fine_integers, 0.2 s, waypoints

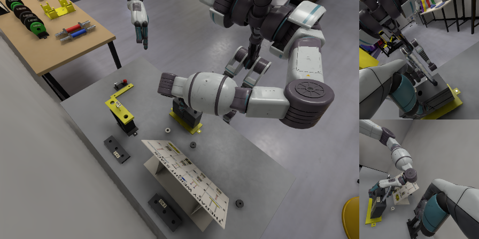R 604 -273 391, 20 23 -95, 61 74 30, 0, tips 30 54 100, 26 60 154, 8 55 93. L 575 -2 164, 1 -1 -100, 100 -2 1, 67, tips 22 -15 153, 30 -101 154, 5 -102 155. Base. Camera 985 303 881, -38 -33 -87, -70 72 3
60411,-27326,39127,10139,28236,4346,0,3013,5434,9986,2567,6042,15388,836,5468,9279,57484,-151,16353,22304,21906,-77,6656,2162,-1453,15318,2988,-10126,15421,540,-10173,15471,0,0,0

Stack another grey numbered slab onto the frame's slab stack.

62471,-27917,40499,12250,27521,3449,0,3009,5449,9979,2565,5965,15359,834,5466,9266,57485,-151,19953,22300,21899,-73,6636,2176,-1402,15352,2982,-10098,15466,548,-10095,15450,2,-2,2
